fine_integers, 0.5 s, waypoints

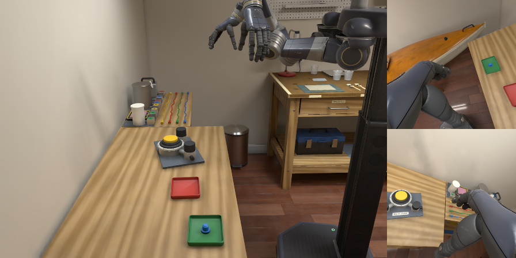R 576 -68 472, 3 13 -99, 99 -16 1, 96, tips 15 -12 123, 21 106 124, 4 106 125, -13 107 122, -28 104 102. L 451 368 519, 17 -6 -98, 40 -91 13, 96, tips 15 12 123, 21 -106 124, 4 -106 125, -13 -107 122, -28 -104 102. Base. Camera 419 1431 692, 19 -90 -39, -98 -19 -3
57561,-6783,47188,-23288,-19794,-1635,9600,1492,-1203,12306,2112,10563,12424,394,10632,12533,-1255,10667,12163,-2815,10435,10223,45144,36806,51891,29678,6326,2301,9600,1502,1212,12304,2111,-10574,12421,396,-10628,12528,-1255,-10685,12157,-2815,-10440,10220,0,0,0

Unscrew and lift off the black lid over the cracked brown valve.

57544,-6756,47216,-23294,-19809,-1642,9600,1492,-1201,12307,2112,10562,12425,393,10631,12533,-1256,10666,12164,-2815,10434,10224,45131,36807,51927,29668,6324,2330,9600,1502,1212,12304,2111,-10574,12421,396,-10628,12528,-1255,-10685,12157,-2815,-10440,10220,10835,3022,1634
